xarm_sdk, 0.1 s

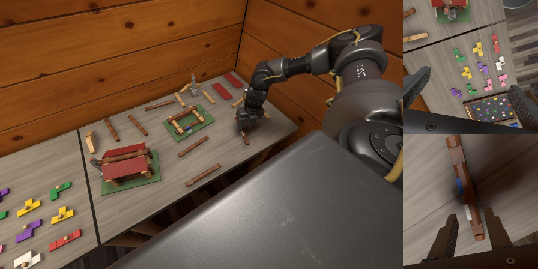R 418 -484 863, 0 0 -100, -39 -92 0, 37. L 509 299 1264, 0 0 -100, -85 53 0, 110. Base. Camera 111 -39 1500, 49 -31 -82, -53 -85 0
right.set_servo_cartesian([417.7, -484.3, 863.2, -179.9, 0.1, -22.7])
right.set_gripper_position(284)
left.set_servo_cartesian([508.5, 298.6, 1264.0, -179.9, -0.1, -122.1])
left.set_gripper_position(850)
base.move(0.0, 0.0, 0.0)

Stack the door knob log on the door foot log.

right.set_servo_cartesian([415.7, -484.1, 859.0, -179.8, 0.2, -21.3])
left.set_servo_cartesian([508.8, 298.9, 1263.8, -179.9, -0.1, -122.1])
base.move(0.1, 0.0, 0.0)
